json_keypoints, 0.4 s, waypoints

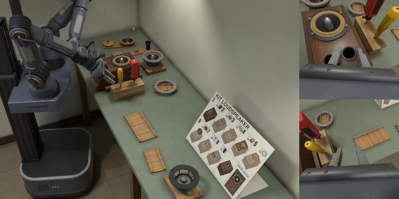R 437 -229 1020, 69 1 -73, 1 -100 0, 36. L 383 21 943, 75 -5 -66, -7 -100 0, 41. Base. Camera 502 -1731 2109, 7 77 -63, 100 -9 0
{"right": {"points": [355.2, -229.7, 1107.5, 437.2, -200.8, 1020.1, 437.6, -257.2, 1020.0]}, "left": {"points": [292.8, 27.4, 1022.5, 380.7, -9.4, 943.5, 385.0, 51.2, 943.4]}, "base": [0.0, 0.0, 0.000]}

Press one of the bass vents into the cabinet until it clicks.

{"right": {"points": [356.4, -229.9, 1106.7, 438.3, -201.0, 1019.3, 438.7, -257.4, 1019.2]}, "left": {"points": [295.6, 28.0, 1020.9, 381.2, -3.7, 939.0, 384.8, 46.7, 938.9]}, "base": [0.0, -0.1, -0.001]}
